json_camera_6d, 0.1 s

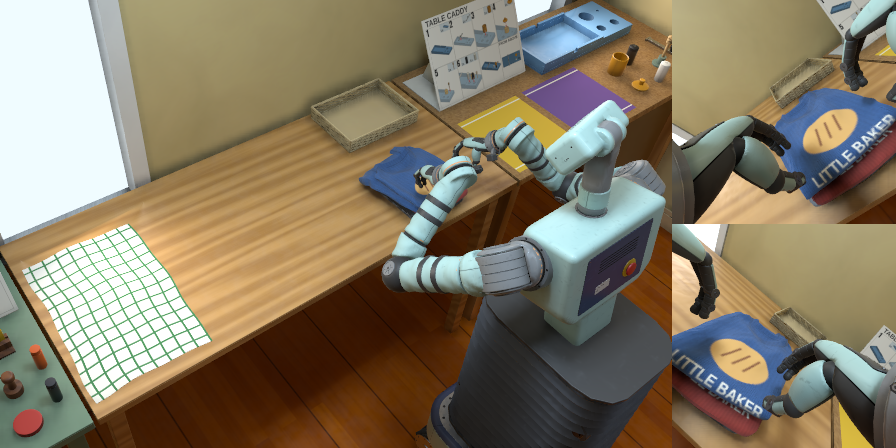R 358 -167 2041, -25 70 66, -65 -63 42, 33, tips 13 16 104, 18 63 105, 3 62 105. L 256 -97 1970, 4 53 84, 66 62 -42, 34, tips 13 -16 105, 18 -63 105, 3 -63 105. Base. Camera 1491, 6 -68 -73
{"right": {"position": [0.358, -0.167, 2.041], "rotation": [-0.717, 0.325, -0.616, -0.650, -0.631, 0.423], "gripper": 0.033, "thumb": [0.013, 0.016, 0.104], "index": [0.018, 0.063, 0.105], "middle": [0.003, 0.062, 0.105]}, "left": {"position": [0.256, -0.097, 1.970], "rotation": [0.754, -0.569, 0.327, 0.656, 0.625, -0.424], "gripper": 0.034, "thumb": [0.013, -0.016, 0.105], "index": [0.018, -0.063, 0.105], "middle": [0.003, -0.063, 0.105]}, "base": [0.000, 0.000, 0.000]}

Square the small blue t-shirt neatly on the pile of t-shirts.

{"right": {"position": [0.362, -0.156, 2.046], "rotation": [-0.709, 0.331, -0.623, -0.654, -0.638, 0.406], "gripper": 0.034, "thumb": [0.013, 0.016, 0.104], "index": [0.018, 0.063, 0.105], "middle": [0.004, 0.063, 0.105]}, "left": {"position": [0.262, -0.087, 1.974], "rotation": [0.757, -0.566, 0.328, 0.653, 0.636, -0.412], "gripper": 0.034, "thumb": [0.013, -0.016, 0.105], "index": [0.018, -0.063, 0.105], "middle": [0.003, -0.063, 0.105]}, "base": [0.000, 0.000, 0.000]}
